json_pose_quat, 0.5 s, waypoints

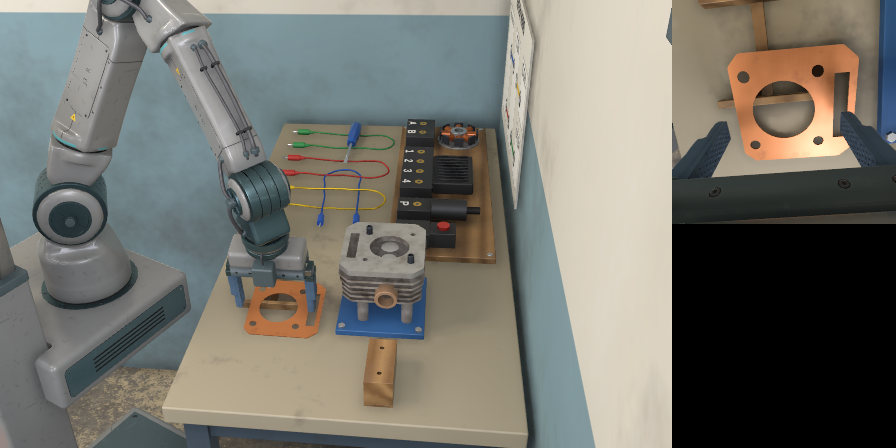R 130 -361 876, 16 8 -98, 43 -90 0, 103. Base. Camera -614 -989 1619, 70 48 -53, 55 -84 -3
{"arm": {"position": [0.130, -0.361, 0.876], "rotation": [0.022, -0.972, -0.217, -0.087], "gripper": 0.103}, "base": [0.000, 0.000, 0.000]}

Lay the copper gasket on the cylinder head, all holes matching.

{"arm": {"position": [0.132, -0.360, 0.860]}}
